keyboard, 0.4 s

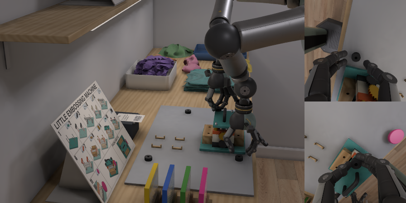R 258 630 1613, 0 100 0, 87 0 50, 22, tips 0 -18 145, 23 10 144, 0 22 147, -23 89 140. L 313 712 1400, 0 100 1, -100 0 -2, 40, tips 0 30 145, 23 -28 147, 0 -28 147, -23 -98 133. Base. Camera 765, 0 35 94, 100 1 0

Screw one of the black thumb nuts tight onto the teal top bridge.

R> a1 e41 thumb 0 -11 3 middle 0 13 3 L> ring 0 1 1
